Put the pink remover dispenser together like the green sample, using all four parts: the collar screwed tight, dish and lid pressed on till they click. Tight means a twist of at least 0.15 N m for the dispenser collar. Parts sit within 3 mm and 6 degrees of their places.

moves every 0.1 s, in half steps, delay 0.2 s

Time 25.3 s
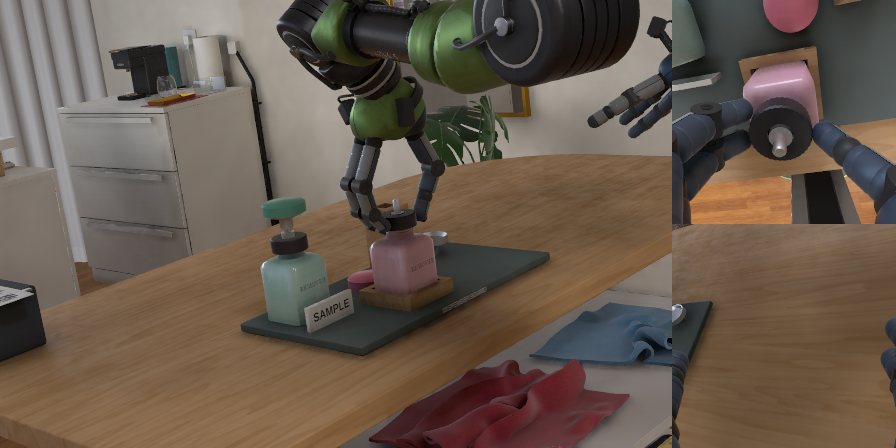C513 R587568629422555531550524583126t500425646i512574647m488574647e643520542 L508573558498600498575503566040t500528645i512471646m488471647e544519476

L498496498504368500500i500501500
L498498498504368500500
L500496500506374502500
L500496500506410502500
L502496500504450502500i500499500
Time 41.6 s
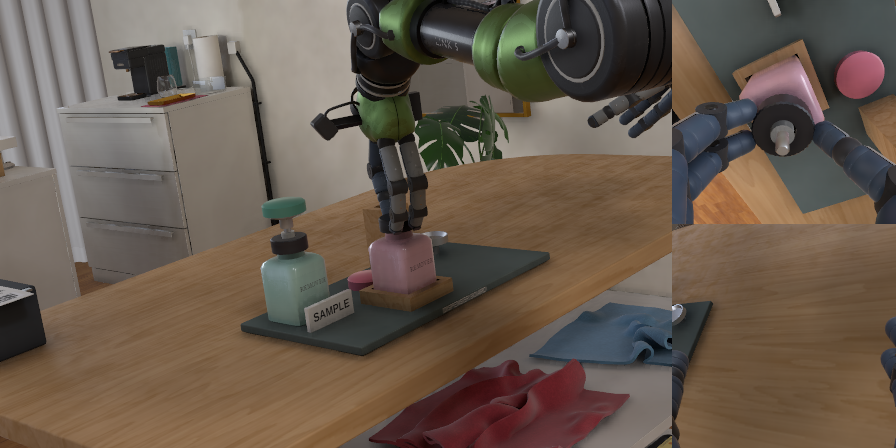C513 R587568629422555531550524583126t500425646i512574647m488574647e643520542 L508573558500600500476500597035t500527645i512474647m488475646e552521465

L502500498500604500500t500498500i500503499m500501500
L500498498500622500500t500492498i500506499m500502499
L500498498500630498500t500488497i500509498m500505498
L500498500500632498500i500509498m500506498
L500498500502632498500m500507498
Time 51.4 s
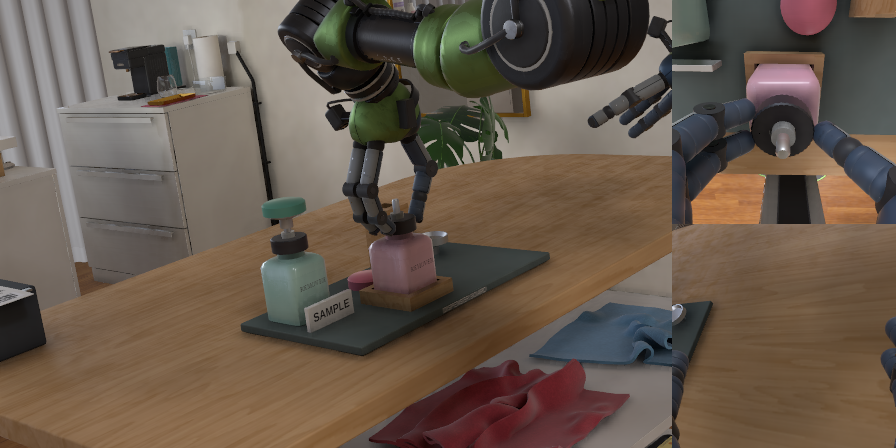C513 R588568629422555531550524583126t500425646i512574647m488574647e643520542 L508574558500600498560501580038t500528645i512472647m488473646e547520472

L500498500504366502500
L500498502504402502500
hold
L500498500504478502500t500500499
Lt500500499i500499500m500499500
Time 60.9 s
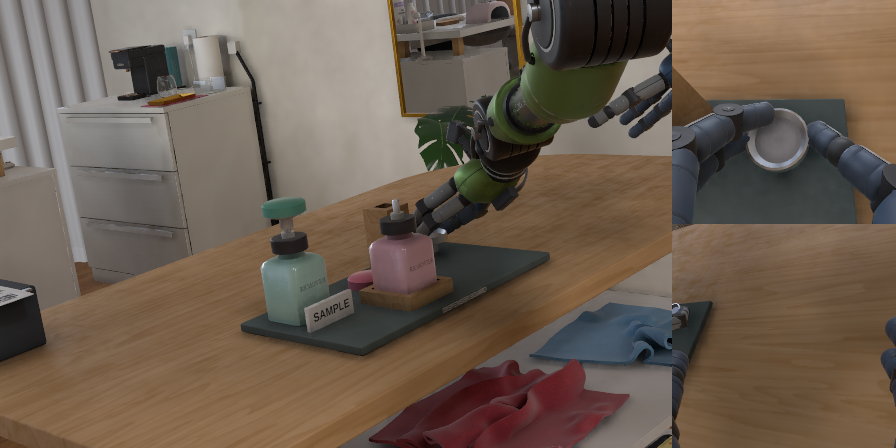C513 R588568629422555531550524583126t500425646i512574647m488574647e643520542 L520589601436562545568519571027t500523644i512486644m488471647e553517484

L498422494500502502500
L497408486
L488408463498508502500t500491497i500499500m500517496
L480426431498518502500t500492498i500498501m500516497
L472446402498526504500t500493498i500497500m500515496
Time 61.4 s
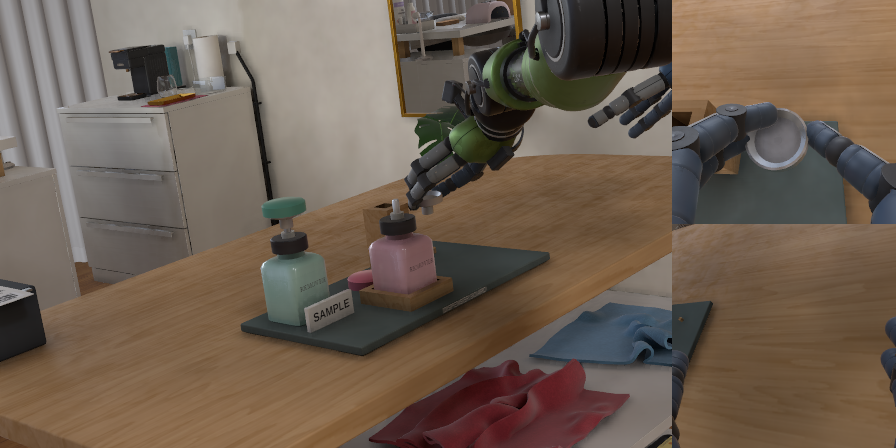C513 R588568629422555531550524583126t500425646i512574647m488574647e643520542 L519574599436562546569519570026t500522644i512487644m488471647e553519477

L469460386498530504500
L467464382498532504500t500494498i500498500m500514496
L469466384496532504500t500492498i500499500m500517496
L473468394498530504500t500489497i500502500m500519495
L476472408498526504500t500488497
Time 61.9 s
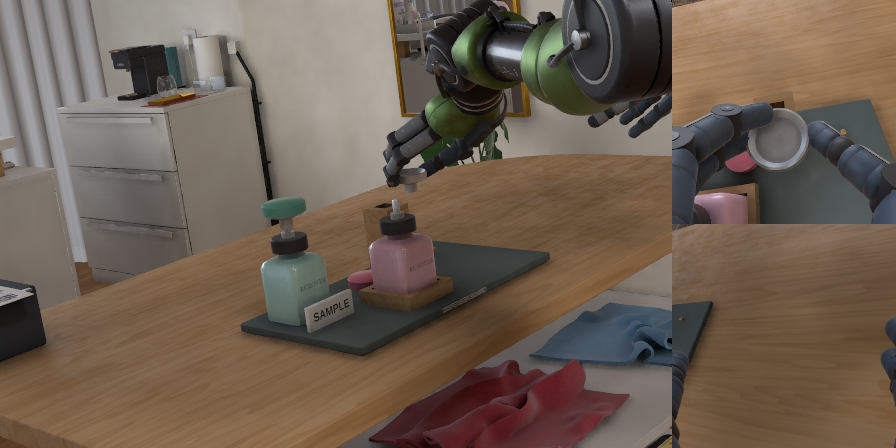C513 R587568628422555531550524583126t500425646i512574647m488574647e643520542 L514565580445562556580522555028t500523645i512485644m488471647e556521459

L482480431498518504500t500488496i500503499
L491488459m500519495
Lt500490497i500501500m500517496
L498498494i500499501m500516496
L498500496500500500500t500491498
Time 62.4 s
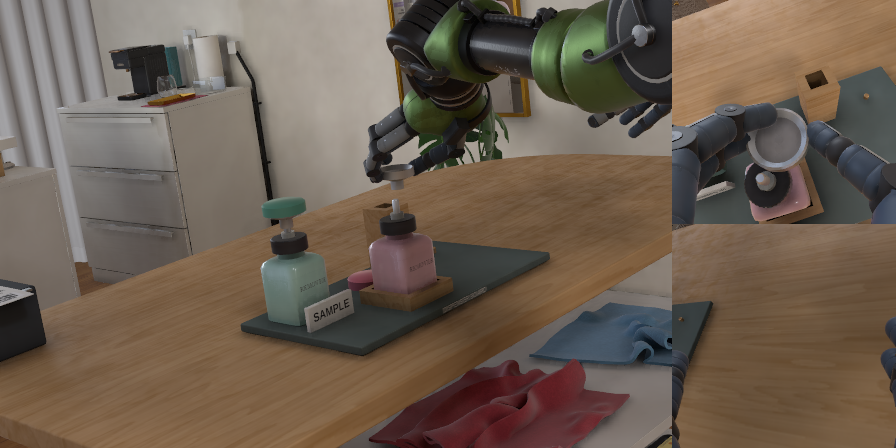C513 R587568629422555531550524583126t500425646i512574647m488574647e643519542 L510561565452561563587525542026t500522645i512487643m488471647e562520447

Lt500492498i500498500m500516496
Lt500493498i500498500m500515496
L500498496t500494499i500497501m500514497
L499498482500500498500m500516496
L496500468498500496500t500492498i500499500
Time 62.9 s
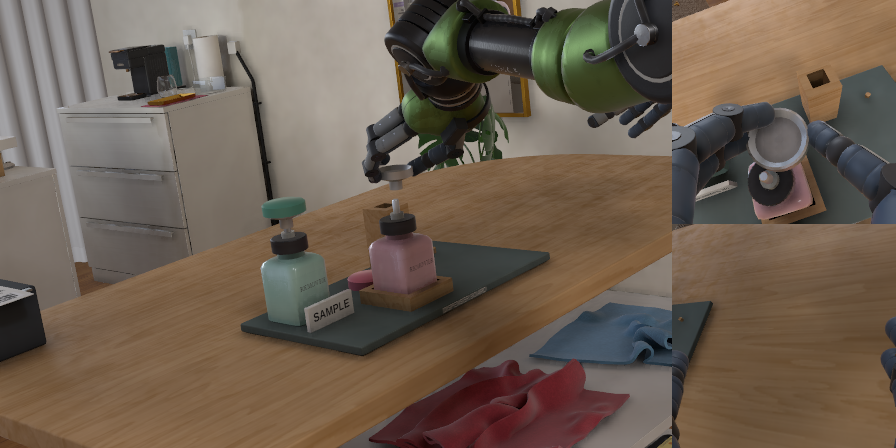C513 R587568629422555531550524583126t500425646i512574647m488574647e643520542 L510561565452561563587525542027t500523645i512485644m488471647e562520446

L494500462498500496500m500515496
L494500464498500496500t500493498m500513497
L496502476i500499500m500512497
L499506486m500513496
L498508494m500514496
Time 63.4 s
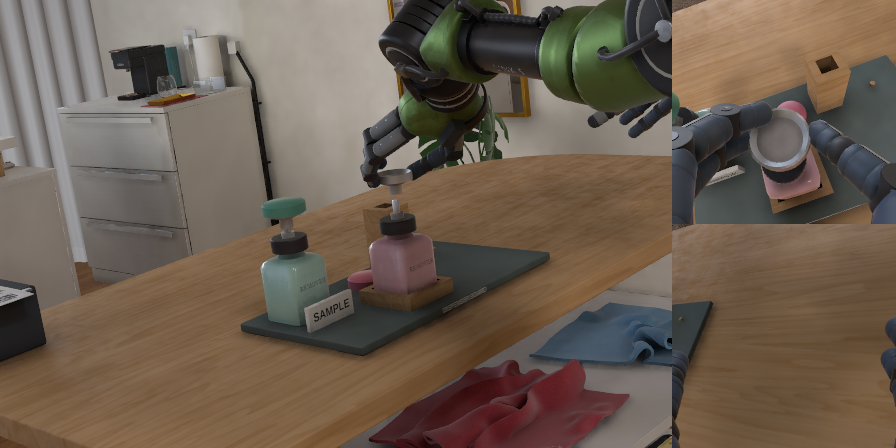C513 R587568628422555531550524583126t500425646i512574647m488574647e643520542 L509561559454563562588523542029t500524645i512484644m488472647e565519443

L500508498t500492498i500501500
L500508498t500490497m500515496
L500508498t500489497i500502500m500516496
hold
Lt500490497m500515496
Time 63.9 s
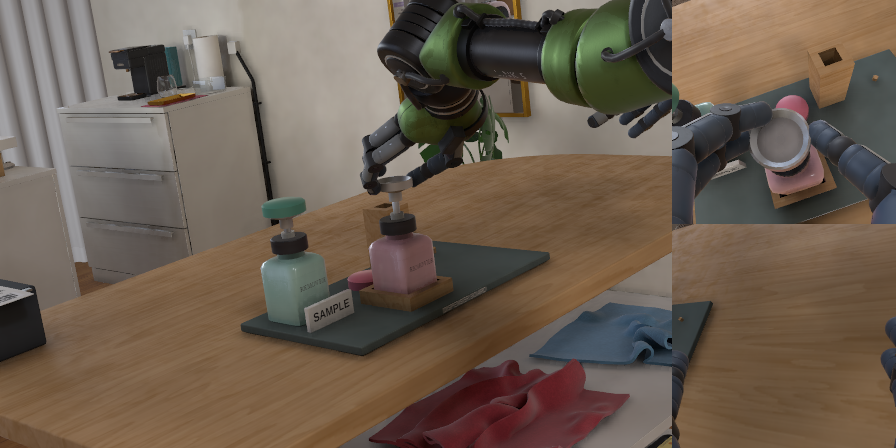C513 R587568629422555531550524583126t500425646i512574647m488574647e643519542 L509563558454564562588523542028t500524645i512484644m488472647e565519443

Lt500491497i500499500m500514496
Lt500493498m500513497
Li500498501
Lm500514496
L502500498t500492498i500501500m500515496
L502504498
L502508498i500501499
L500510498m500514496
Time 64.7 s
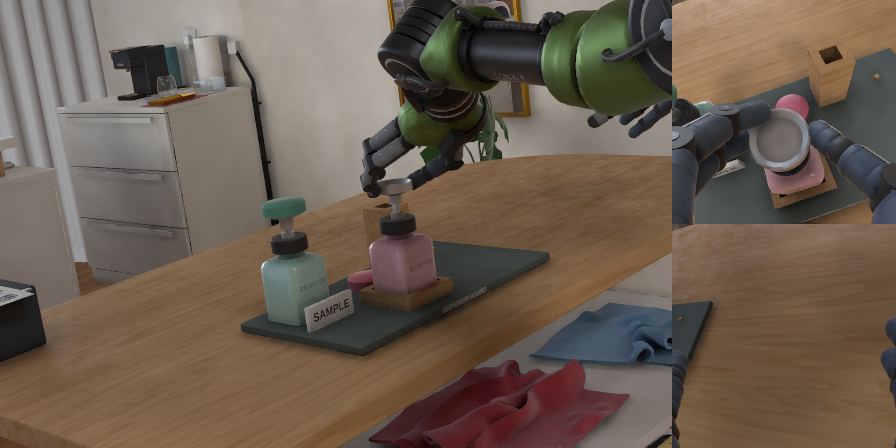C513 R587568629422555531550524583126t500425646i512574647m488574647e643520542 L509563558454563562588523542029t500524645i512484645m488472647e565519443

L500510498
L500510498
Lm500515496
Lt500491498i500501500m500517496
hold
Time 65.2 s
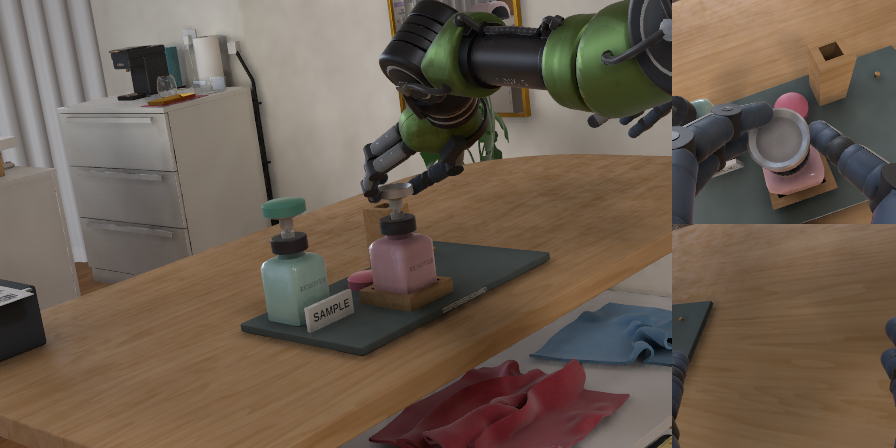C513 R587568628422555531550524583126t500425646i512574647m488574647e643519542 L509565558454563562588523542028t500523645i512485644m488471647e565519443

Lt500491497m500517495
Lt500492498m500515496
hold
Lt500495499i500499501m500511498
L500502496t500498499i500499500m500504499
L500500496t500501500m500499500
L500498498t500502500i500498500m500498500
L500494498t500503500i500497500m500497500
L498486504494502496500t500504500i500495500m500496500
L494482508488502493500t500513500i500483501m500489499
L487494517479504487500i500483502m500493500
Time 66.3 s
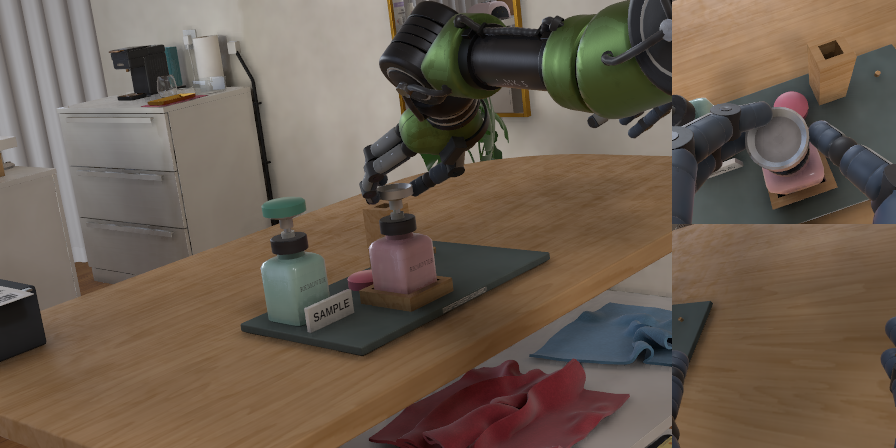C513 R587568629422555531550524583126t500425646i512574647m488574647e643520542 L509565559454564562588523542033t500526645i512483644m488468647e565520444

L483514523471506482500i500485502m500498500
L478530529465508480500
L476536531463508478500
L476536531463508478500i500498500
L478538529463508478500
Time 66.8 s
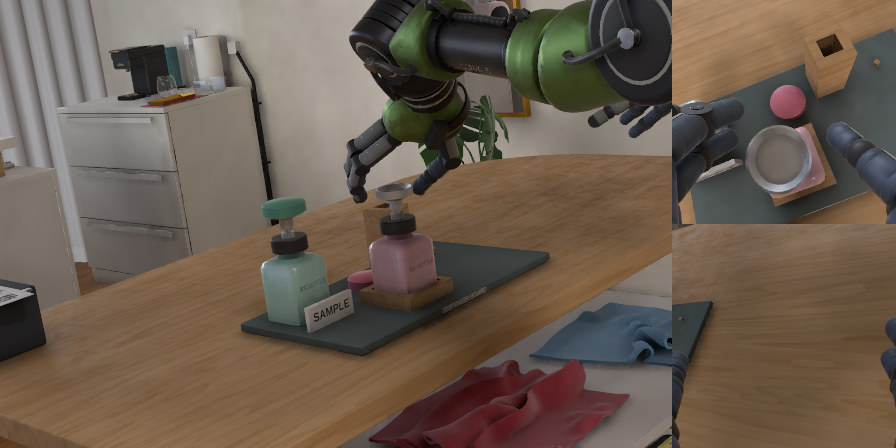C513 R587568629422555531550524583126t500425646i512574647m488574647e643520542 L506567563464578551592520535057t500538645i512465647m488462647e556521458

L478536529463508478500
L478538531461508478500
L476538531461508478500
L476538533461508478500
L478538531463506478500
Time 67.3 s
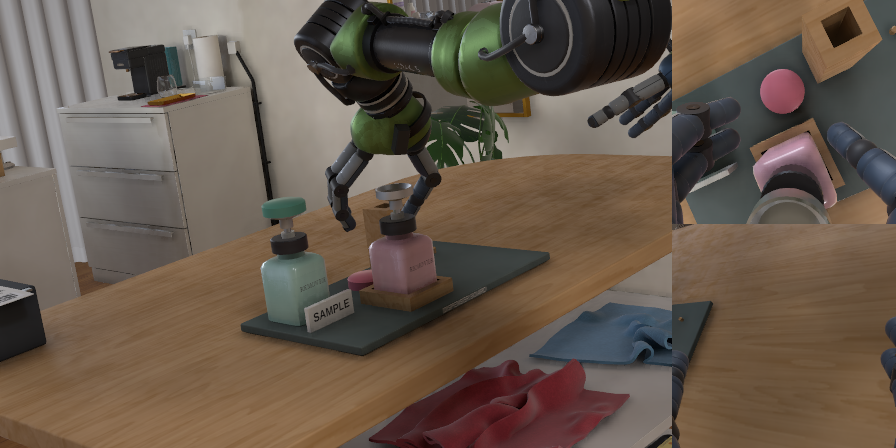C513 R587568629422555531550524583126t500425646i512574647m488574647e643520542 L502576569480593530596512525058t500538645i512463647m488463647e542518478

L478536529463506478500
L485532523469506480500
L489526515475506482500
L496518506483504489500
hold
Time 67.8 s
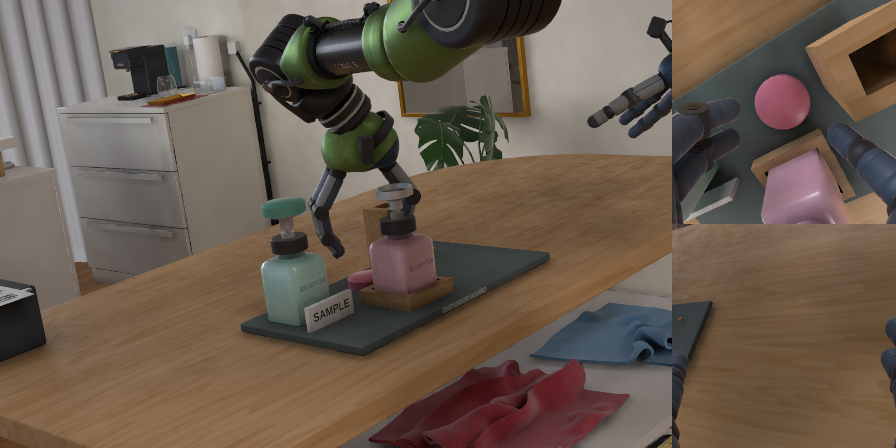C513 R587568629422555531550524583126t500425646i512574647m488574647e643520542 L497584575496600506598503518058t500538645i512463647m488463647e528507500

hold
hold
hold
hold
L500516498
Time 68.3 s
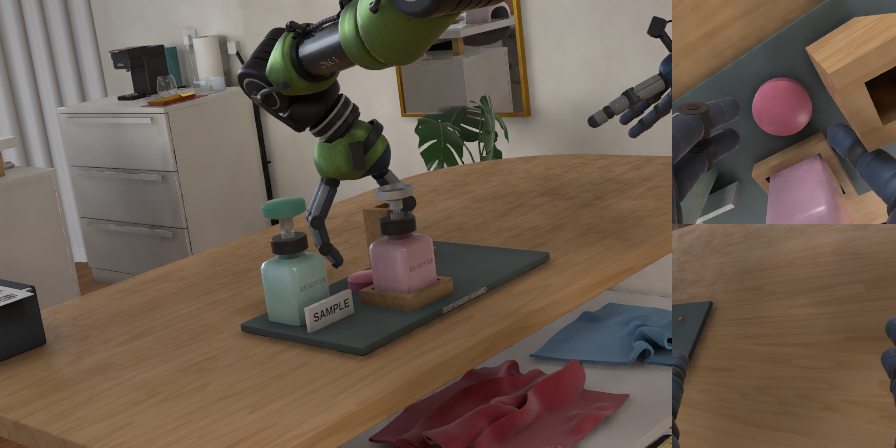C513 R587568629422555531550524583126t500425646i512574647m488574647e643520542 L497586575500600500599500517058t500538645i512463647m488463647e526504503

L500532498
L500542498
L500540498
L500526496
hold
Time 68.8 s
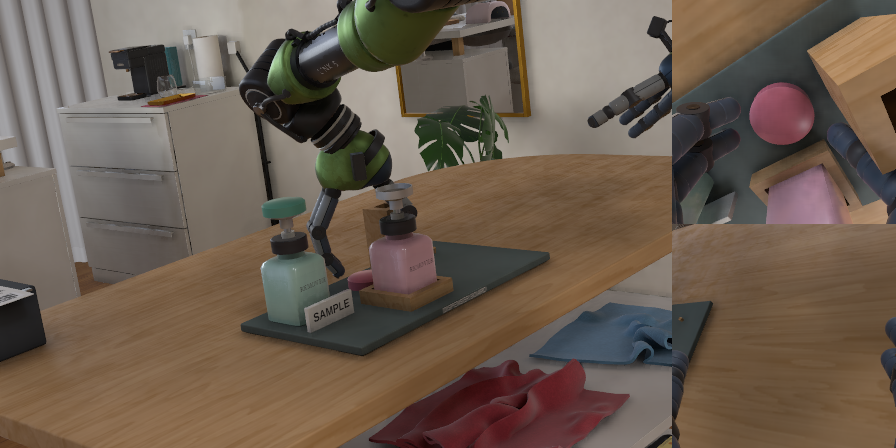C513 R587568629422555531550524583126t500425646i512574647m488574647e643520542 L497591575500600500599500517058t500538645i512463647m488463647e524501506

hold
L502500496
hold
hold
hold
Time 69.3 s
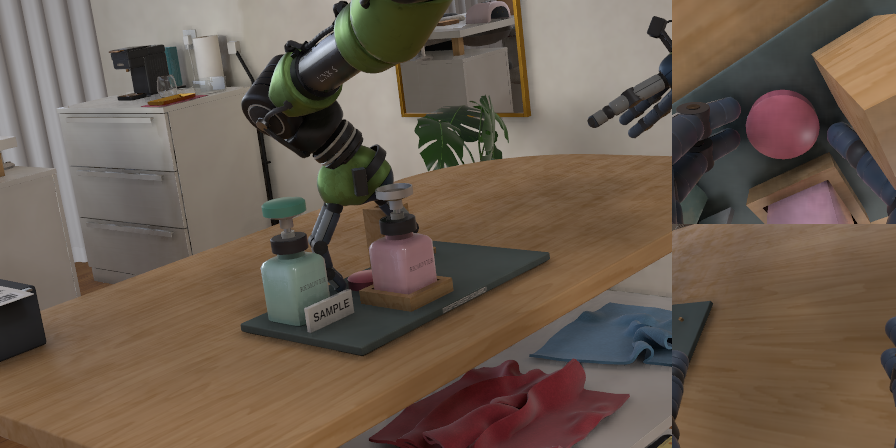C513 R587568629422555531550524583126t500425646i512574647m488574647e643520542 L497594575500600500599500517058t500538645i512463647m488463647e523500507

Lt500496500i500504500m500505499
L500498498t500495501i500505500m500505500
Li500505500m500505500
Lt500495500i500505500m500505500
Lt500495500i500505500m500505500
Lt500495500i500505500m500505500
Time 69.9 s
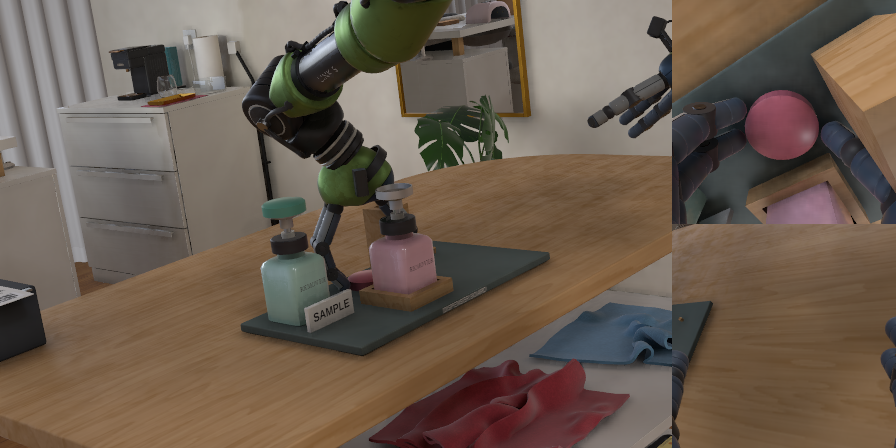C513 R587568629422555531550524583126t500425646i512574647m488574647e643520542 L497594575500600500599500517048t500533646i512468647m488468647e523500507

Lt500499500i500505500m500501500
Lt500495499i500503499m500503499
Lt500490497i500506498m500507498
Lt500485496i500509498m500510498
Lt500487496i500510498m500510498
L502494498t500487497i500511498m500511498
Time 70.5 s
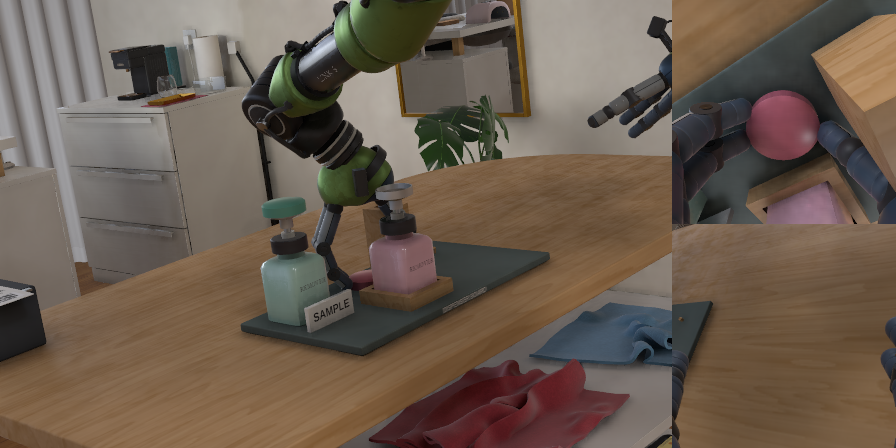C513 R587568629422555531550524583126t500425646i512574647m488574647e643520542 L497594575500600500599500517042t500530645i512471646m488471646e523500507

L502490498
L502474498t500488497
L500454496
L500426496
L500404496
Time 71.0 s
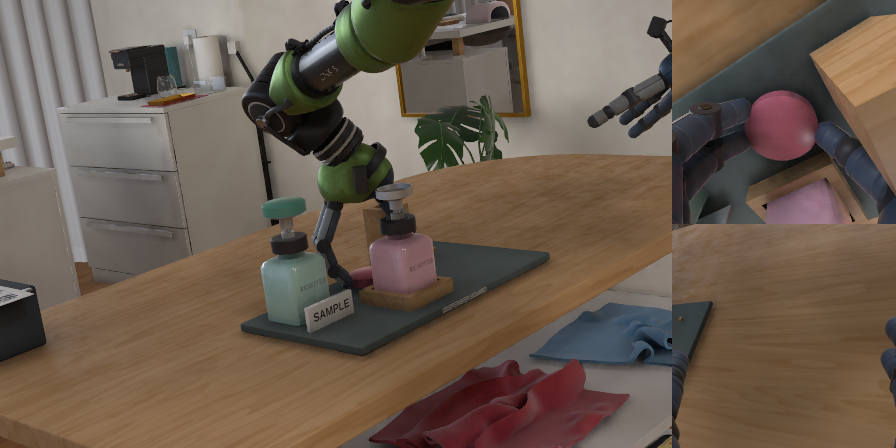C513 R587568629422555531550524583126t500425646i512574647m488574647e643520542 L497592576500600500599500517041t500529645i512471647m488471647e524502505

L500386496
L500378496
L500374496
L502380492500498500500
L510410471500486500500
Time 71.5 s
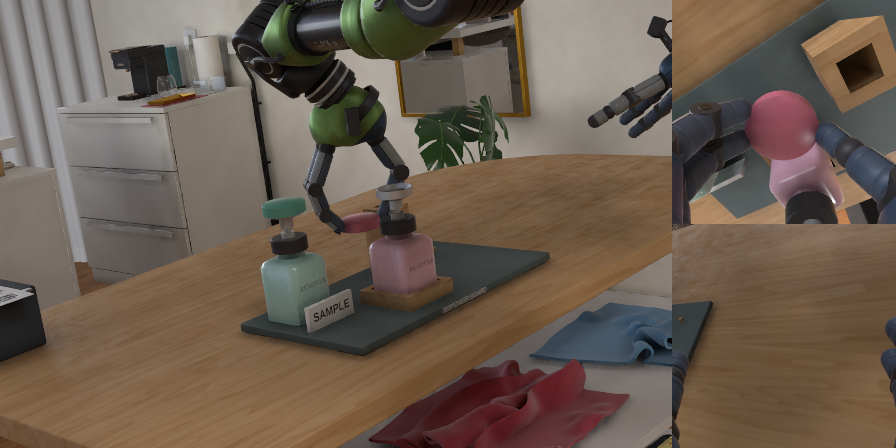C513 R587568629422555531550524583126t500425646i512574647m488574647e643520542 L497571575500600500599500517041t500529645i512471647m488471647e528506500

L519444445498474500500
L527480424498464500500
L531500414498460500500
L532510410500458502500
L530514412500460502500
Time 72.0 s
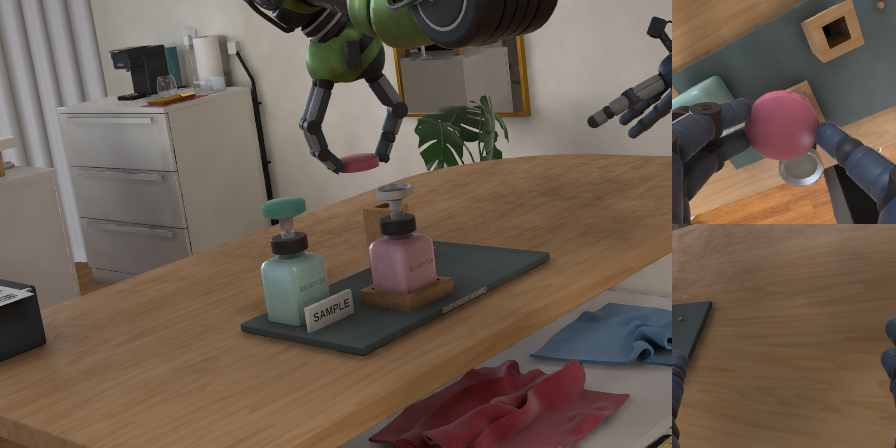C513 R587568629422555531550524583126t500425646i512574647m488574647e643520542 L499557569499600500596501528041t500529645i512471647m488471647e532511493

L527512424500464502500
L522510435498470500500
L515506459498480500500
L507504478
hold
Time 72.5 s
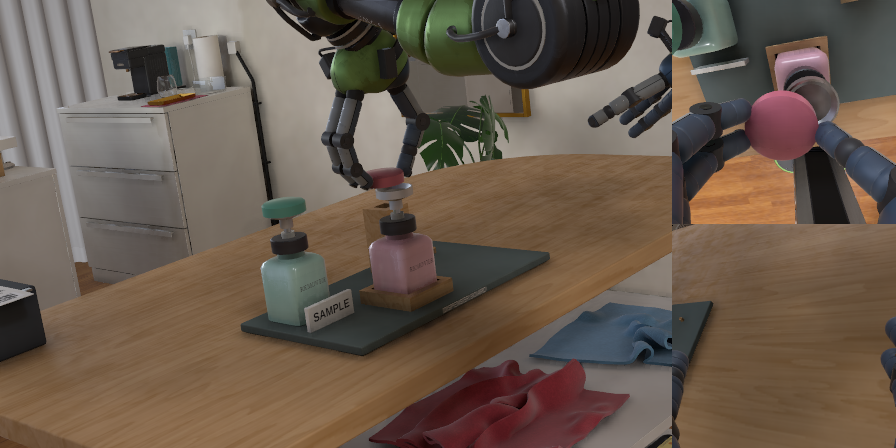C513 R588568628422555531550524583126t500425646i512574647m488574647e643520542 L506559551498600499584502555041t500529645i512471647m488471647e544519474

hold
hold
hold
L507498518
L510500539500500502500
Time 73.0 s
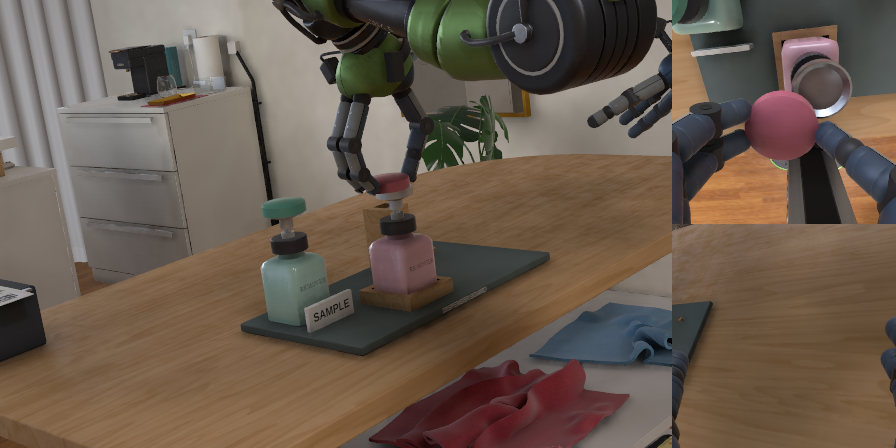C513 R587568629422555531550524583126t500425646i512574647m488574647e643520542 L506560550498600499582502557041t500529645i512471647m488471647e545519473

L511500549500500504500
L509502545
L506504528500500502500
L503506512
L502508500
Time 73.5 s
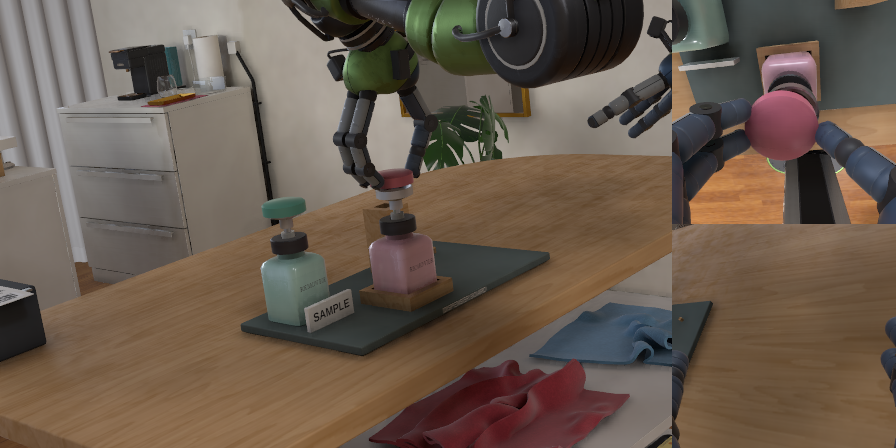C513 R587568629422555531550524583126t500425646i512574647m488574647e643520542 L508560558497600498582504557041t500529645i512471647m488471647e543518478

L502508496
L500508496
L500506498
hold
hold
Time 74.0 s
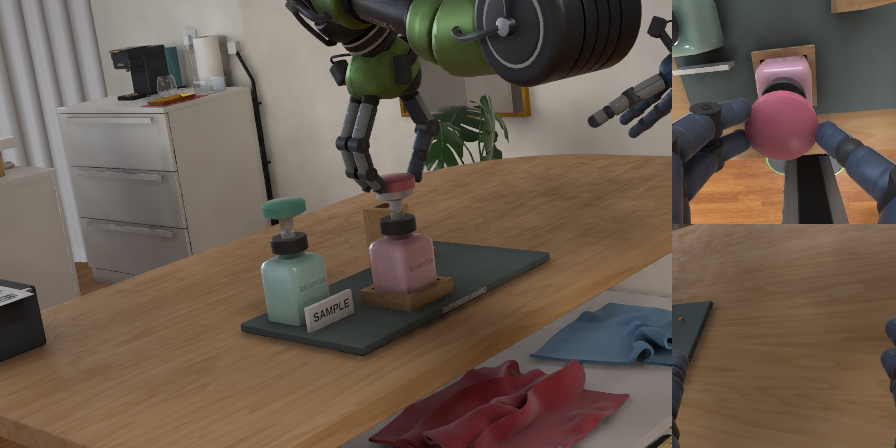C513 R587568628422555531550524583126t500425646i512574647m488574647e643520542 L508562558497600498582504557041t500529645i512471647m488471647e543518478

L500500498
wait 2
L500502498t500483496i500515496m500515496
L500506498t500482495i500516496m500516496
L500510498
L500512498t500482495i500517496m500517496
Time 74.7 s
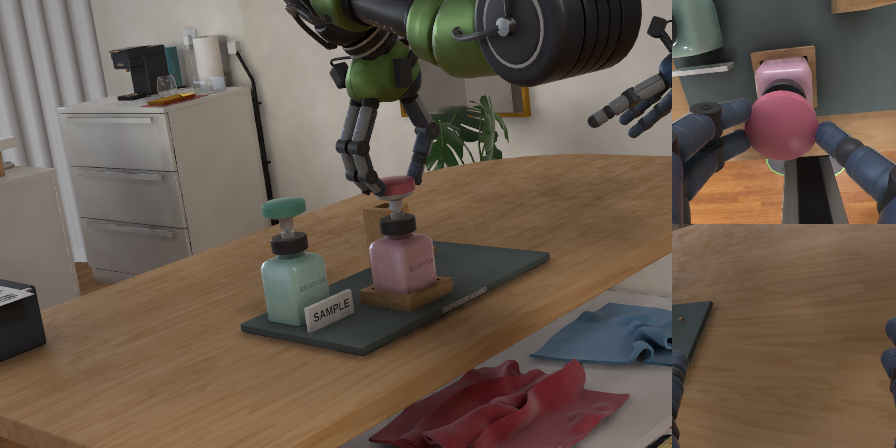C513 R587568629422555531550524583126t500425646i512574647m488574647e643520542 L508563558497600498582504557040t500529645i512471646m488471647e543518478

L500512496
hold
hold
L500508498
hold
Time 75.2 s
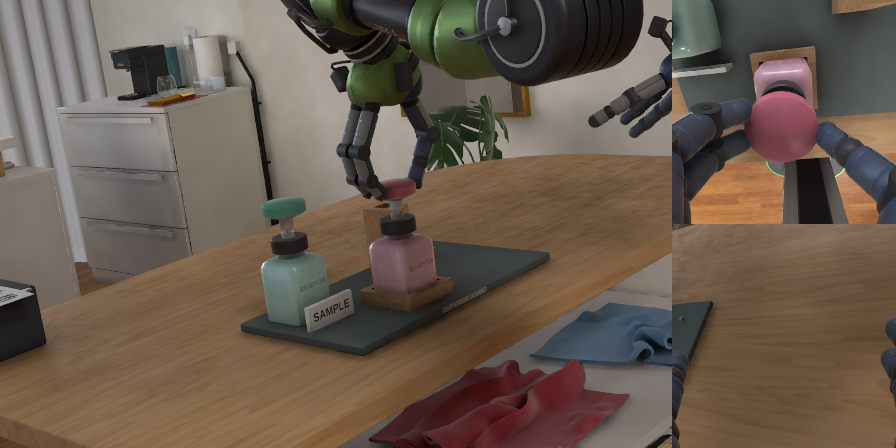C513 R588568628422555531550524583126t500425646i512574647m488574647e643519542 L508564558497600499582504557040t500529645i512471646m488471646e543518478

hold
L500504498t500491498i500508498m500508498
L500500498t500501500i500501500m500501500
L500498498t500502500i500499500m500499500
L500492496t500503500i500497500m500498500
L502468494t500503500i500496500m500496500
L507442486t500508500i500492500m500492500
L518422463t500512501i500489500m500488500
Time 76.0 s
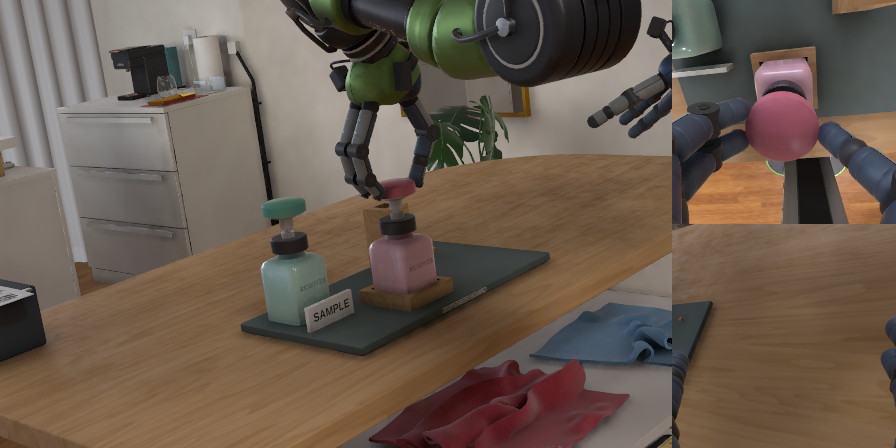C513 R587568629422555531550524583126t500425646i512574647m488574647e643520542 L508563558497600498582504557045t500532645i512469647m488469647e543518478

L530420440
L532430430m500494500
L530446438
L519466457
hold
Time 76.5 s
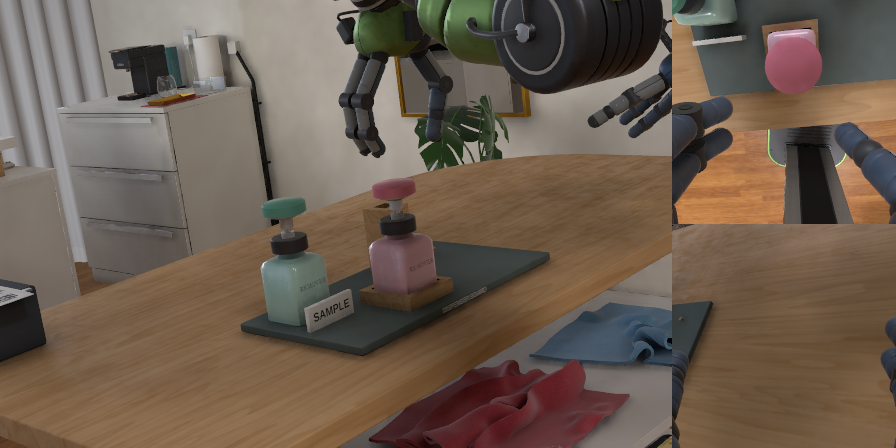C513 R588568628422555531550524583126t500425646i512574647m488574647e643520542 L513548548496600499582504557069t500544646i512458647m488457647e547520471

hold
hold
hold
hold
hold
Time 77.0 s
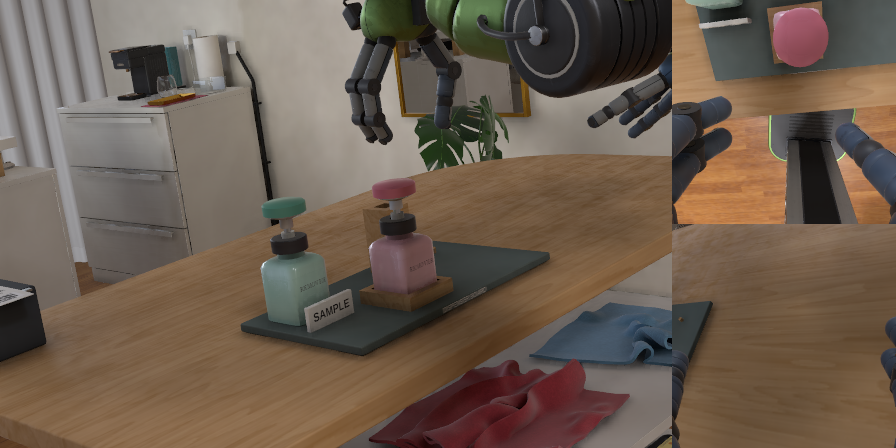C513 R587568629422555531550524583126t500425646i512574647m488574647e643520542 L514546546497600498582504557069t500544646i512458647m488457647e547520470

hold
hold
hold
hold
hold
hold
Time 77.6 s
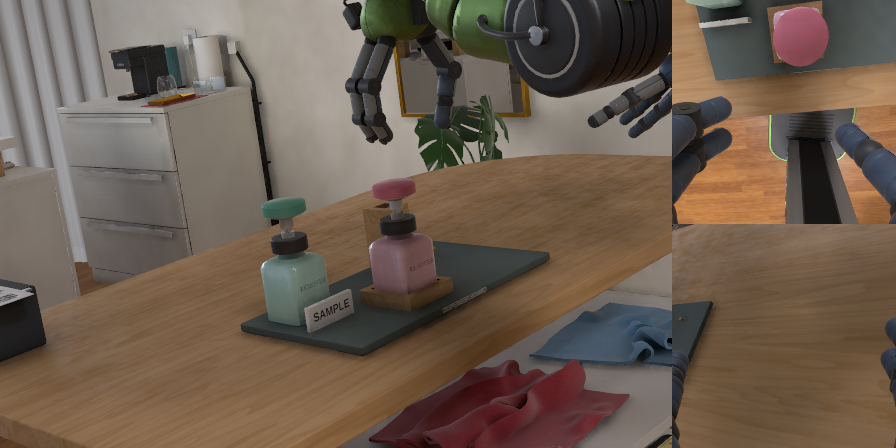C513 R587568629422555531550524583126t500425646i512574647m488574647e643520542 L514546546497600498582504557069t500544646i512458647m488457647e547520470

hold
hold
hold
hold
hold
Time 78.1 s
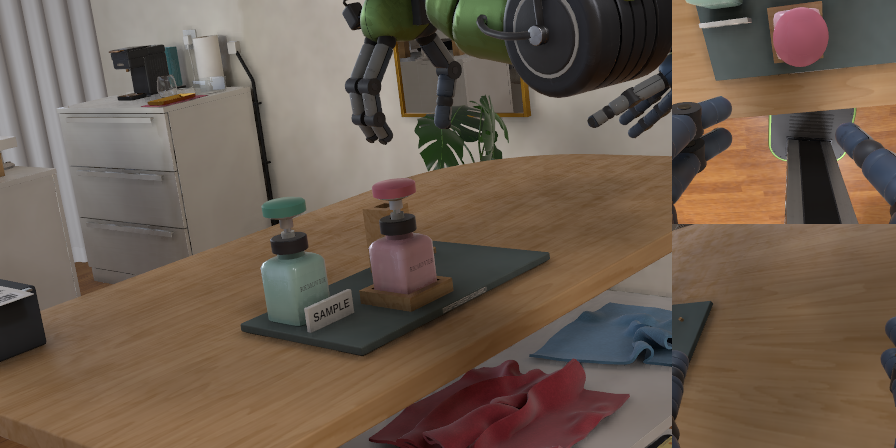C513 R587568629422555531550524583126t500425646i512574647m488574647e643520542 L514546546497600498582504557069t500544646i512458647m488457647e547520470

done
